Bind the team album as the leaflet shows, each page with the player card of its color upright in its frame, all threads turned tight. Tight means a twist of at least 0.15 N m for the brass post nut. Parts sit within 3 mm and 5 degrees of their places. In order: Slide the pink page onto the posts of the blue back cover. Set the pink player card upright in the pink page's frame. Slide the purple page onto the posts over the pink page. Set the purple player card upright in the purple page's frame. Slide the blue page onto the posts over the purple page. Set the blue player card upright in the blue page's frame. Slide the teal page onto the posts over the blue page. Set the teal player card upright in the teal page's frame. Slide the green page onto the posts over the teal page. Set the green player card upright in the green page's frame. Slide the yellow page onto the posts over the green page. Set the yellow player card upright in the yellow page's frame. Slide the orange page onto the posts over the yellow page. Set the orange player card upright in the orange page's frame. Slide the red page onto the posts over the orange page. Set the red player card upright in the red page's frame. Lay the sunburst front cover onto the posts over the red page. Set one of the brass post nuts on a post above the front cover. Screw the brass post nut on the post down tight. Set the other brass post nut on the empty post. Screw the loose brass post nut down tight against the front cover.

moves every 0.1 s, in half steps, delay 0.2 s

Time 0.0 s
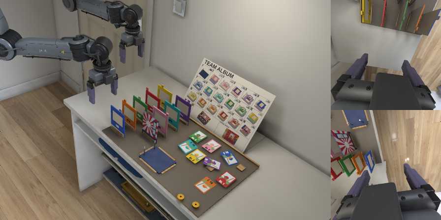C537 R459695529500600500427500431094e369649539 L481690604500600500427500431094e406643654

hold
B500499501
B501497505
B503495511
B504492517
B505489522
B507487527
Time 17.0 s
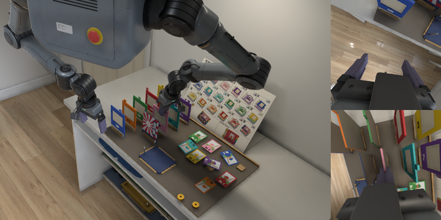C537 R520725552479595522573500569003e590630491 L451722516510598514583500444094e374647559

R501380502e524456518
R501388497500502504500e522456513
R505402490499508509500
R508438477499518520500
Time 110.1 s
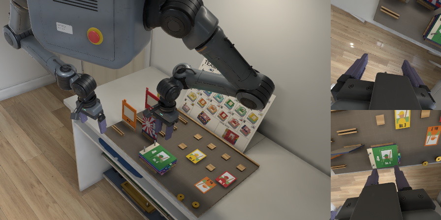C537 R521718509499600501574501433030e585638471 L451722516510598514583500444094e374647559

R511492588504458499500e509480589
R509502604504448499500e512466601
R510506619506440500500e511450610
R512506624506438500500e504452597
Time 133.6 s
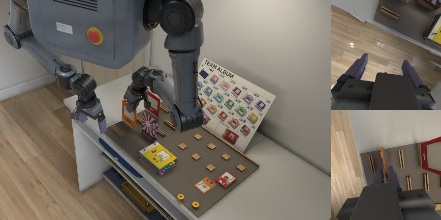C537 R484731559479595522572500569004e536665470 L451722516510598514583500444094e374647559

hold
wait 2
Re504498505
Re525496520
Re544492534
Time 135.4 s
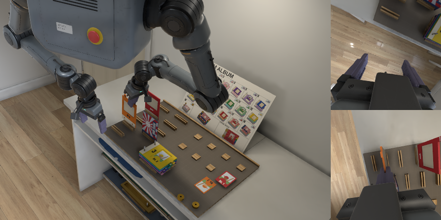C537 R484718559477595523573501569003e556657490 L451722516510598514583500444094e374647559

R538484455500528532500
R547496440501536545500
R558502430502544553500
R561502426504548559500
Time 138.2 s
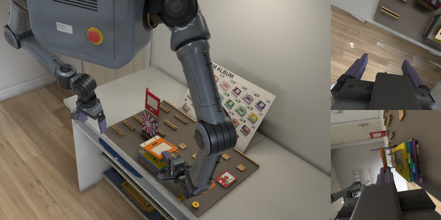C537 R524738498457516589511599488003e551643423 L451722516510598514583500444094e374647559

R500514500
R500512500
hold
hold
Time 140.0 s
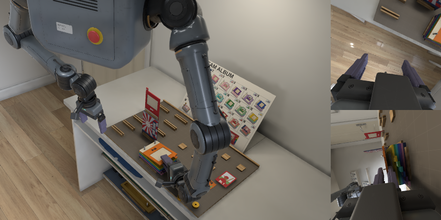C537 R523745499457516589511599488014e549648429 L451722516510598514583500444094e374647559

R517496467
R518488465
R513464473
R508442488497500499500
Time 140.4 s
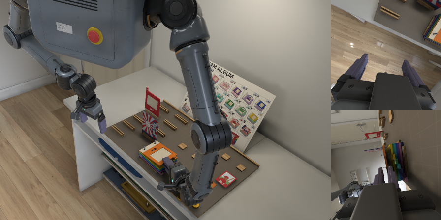C537 R526744493457516589511599488014e550646426 L451722516510598514583500444094e374647559

R515454494486498491500
R529480493474496482540
R547508488457494474540e553434471
R562528482443492464540e565430485
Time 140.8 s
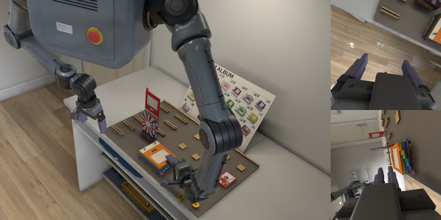C537 R529735490457525587516597480014e556633415 L451722516510598514583500444094e374647559

R577536478434490459540e568434499
R582540474429488455540
R585538471426488454540
R584534467426488454536
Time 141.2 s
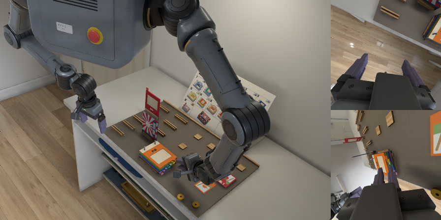C537 R544741486466570563543571444028e570619415 L451722516510598514583500444094e374647559

R578528469434490457500
R568520475446492466500
R548514481461494477500
R530508488474496484500
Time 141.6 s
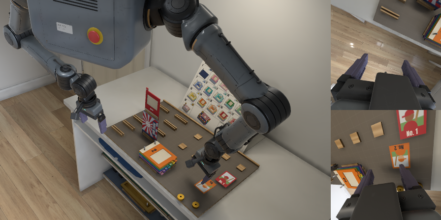C537 R561747480490598516563519425071e579620423 L451722516510598514583500444094e374647559

R512504493486498493500
hold
R500502500
hold
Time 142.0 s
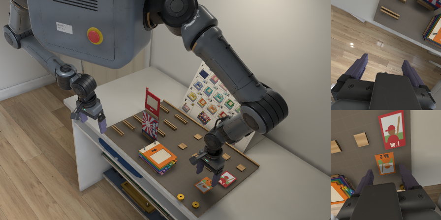C537 R567749478500600500566500425071e579623426 L451722516510598514583500444094e374647559

hold
hold
R500504500
R500512500
R500522500
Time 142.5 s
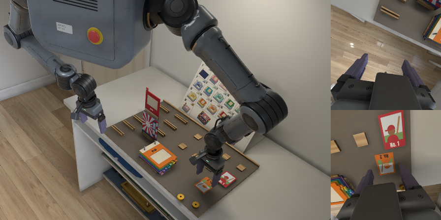C537 R567749478500600500566500425071e579623426 L451722516510598514583500444094e374647559

R500530500
R498532501
R498530501
R500522500
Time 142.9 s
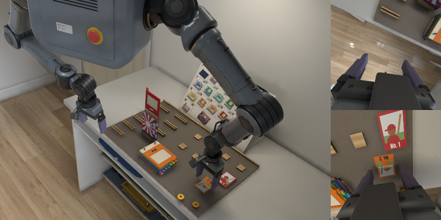C537 R567754478500600500566500425071e576628427 L451722516510598514583500444094e374647559

R500514500
R500508500
hold
R500502500500502500460
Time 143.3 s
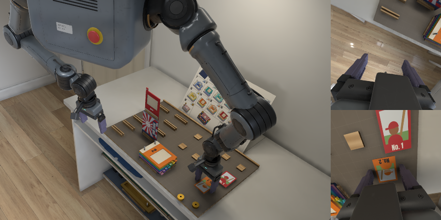C537 R567759478500600500566500425071e574630428 L451722516510598514583500444094e374647559

R500502500500502500460
R500502500500500500460
hold
R502502499500500500460
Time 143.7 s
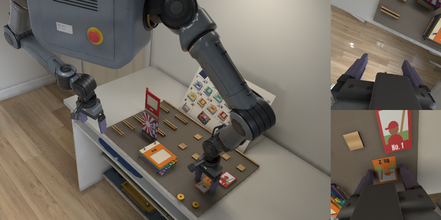C537 R567759478500600500566500425057e574631428 L451722516510598514583500444094e374647559

R502502499500500500490
R502502499500500500490
R502502499500500500490
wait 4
R500484500
R500462500
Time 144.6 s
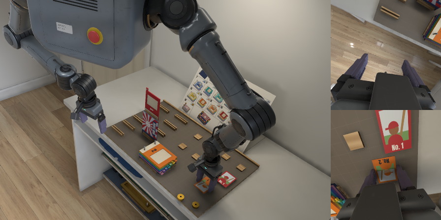C537 R567759478500600500566500425055e574630428 L451722516510598514583500444094e374647559

R500436500500496500500e536450492
R495422504500488500500e546438497
R486438508500472500500
R474464515500454500500
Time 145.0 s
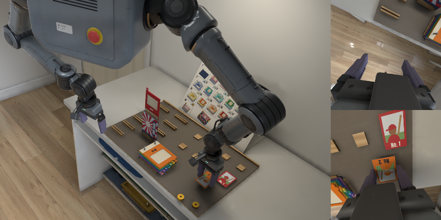C537 R566746478500600500569500428055e581621426 L451722516510598514583500444094e374647559

R461482520500432500500
R456490524500416500500
R452492525500410500500
R450492526500406500500
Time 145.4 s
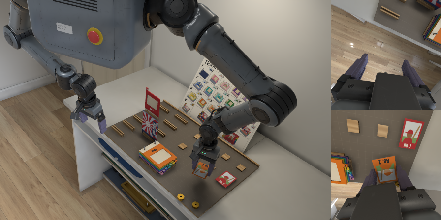C537 R559740482500600500595500469055e585619430 L451722516510598514583500444094e374647559

R450492526501406502500
R450492526501406502500
R450492526500406500500
R451494528499406498500
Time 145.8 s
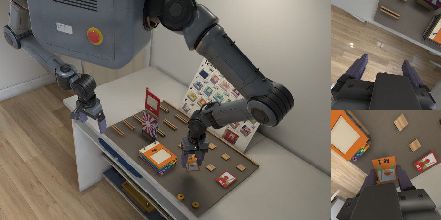C537 R548738488499600501592500539055e585623434 L451722516510598514583500444094e374647559

R451492528500408500500
R450492526500406500500
R451492524500406500500
R450492526500406500500
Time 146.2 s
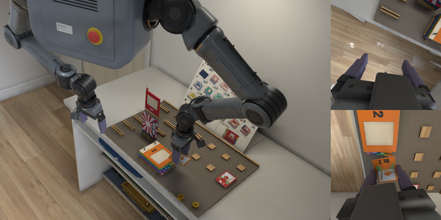C537 R537737494500600500543500590055e584630441 L451722516510598514583500444094e374647559

R451492528500408500500
R450494526500408500500
R454494525500412500500
R461494522500422500500
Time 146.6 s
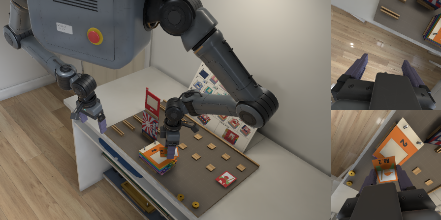C537 R526735500500600500473500596055e582637449 L451722516510598514583500444094e374647559

R472502515500442500500
R480514510500464500500
R489526504500482500500
R496530501500494500500
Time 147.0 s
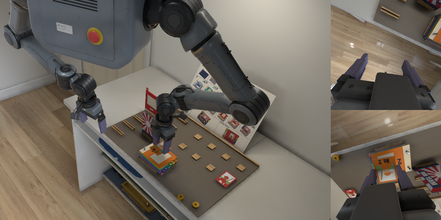C537 R519736503500600500433500574055e579642457 L451722516510598514583500444094e374647559

R500520500
R500508500500500500500
hold
hold
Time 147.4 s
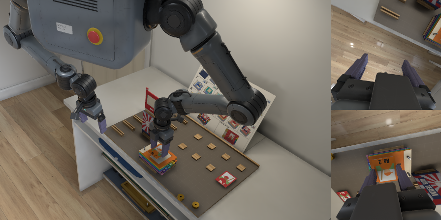C537 R518740504500600500431500572055e579643458 L451722516510598514583500444094e374647559

R509512505
R515524511500502500500
R513526512
R507522508
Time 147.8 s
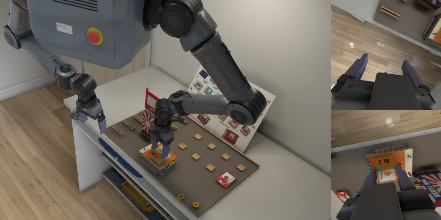C537 R520743505500600500431500573055e579643459 L451722516510598514583500444094e374647559

R503518501
R500516500
R500512500
R498506501
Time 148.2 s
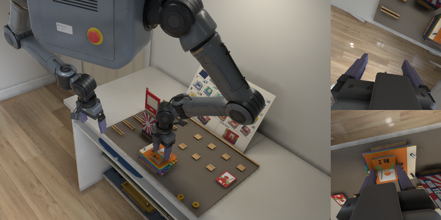C537 R521747506500600500431500573055e578644460 L451722516510598514583500444094e374647559

R500502500
hold
hold
R500500500500500500510
R500500500500500500508
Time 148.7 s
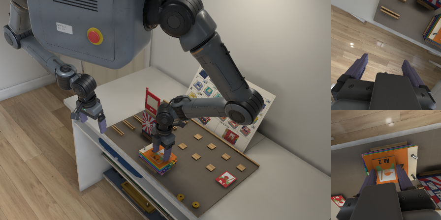C537 R521748506500600500432500573055e578644460 L451722516510598514583500444094e374647559

hold
hold
hold
hold
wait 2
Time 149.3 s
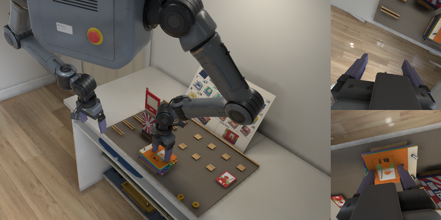C537 R521748506500600500432500573063e578644460 L451722516510598514583500444094e374647559

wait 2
R500488500
R500470500
R500442500
R500416500500500500467
R501396502e509490501
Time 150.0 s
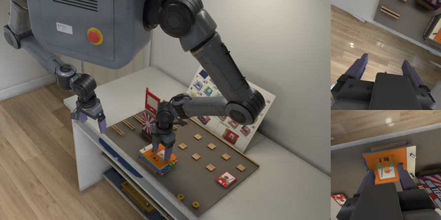C537 R521743506500600500431500573063e579642459 L451722516510598514583500444094e374647559

R498388505500502500500e511494532
R500414515500510500500e512500558
R501446525498514501500e514498574
R498458529498516501500e525480596
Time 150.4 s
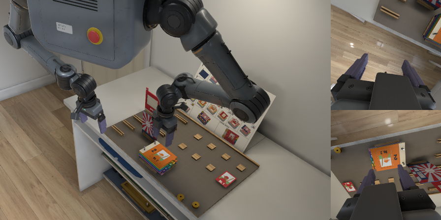C537 R520721507499600501433498574057e582640464 L451722516510598514583500444094e374647559

R496470549499530503500e526470610
R495486579498550505500e513474609
R491500602496564506500e501476605
R489508614498570507500e494468604
